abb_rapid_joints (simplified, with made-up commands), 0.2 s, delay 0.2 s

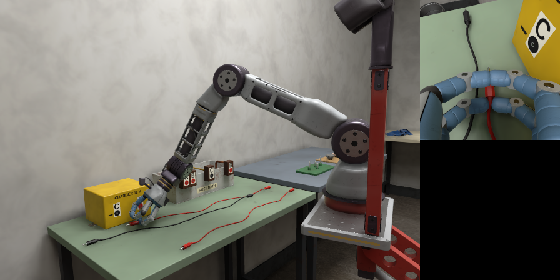R joints -7 58 93 -84 -34 131, 930 224 29, 38 61 -69, 85 -53 0, 0, tips 18 -4 130, 18 5 131, -18 9 131, -18 -9 131. Torso joints 485. Base. Camera 127 1049 481, 50 -85 -15, -86 -50 -3
MoveAbsJ [-6.8,58.2,93.2,-83.6,-34.4,131.0], v10, fine, tool0;
g_MoveTo 0.0;
Set_thumb [18.4,-3.8,130.5];
Set_index [18.4,5.3,131.1];
Set_middle [-18.4,9.3,130.9];
Set_ring [-18.4,-9.1,130.8];
Set_torso [485.5];
Set_base [0.0,0.0,0.0];

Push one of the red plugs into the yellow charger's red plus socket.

MoveAbsJ [-11.1,53.2,105.7,-33.8,-28.3,105.5], v1000, fine, tool0;
Set_thumb [18.4,14.8,114.8];
Set_index [18.4,-24.4,104.6];
Set_middle [-18.4,-19.8,106.7];
Set_ring [-18.4,19.9,106.7];
Set_base [-0.2,0.1,0.0];
